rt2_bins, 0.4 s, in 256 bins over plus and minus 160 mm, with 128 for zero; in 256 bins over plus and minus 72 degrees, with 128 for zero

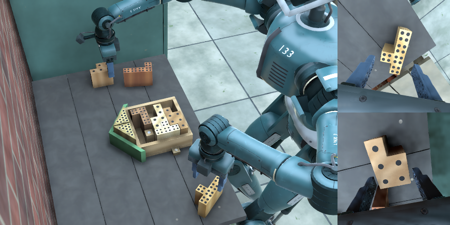R 601 -304 64, 0 0 -100, 14 -99 0, 67. L 365 267 119, 0 -1 -100, -73 68 -1, 67. Base. Camera 588 954 1147, -11 -68 -73, -99 16 0

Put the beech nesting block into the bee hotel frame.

0 128 128 128 128 128 128 161 128 128 128 128 128 128 100 128 128 128
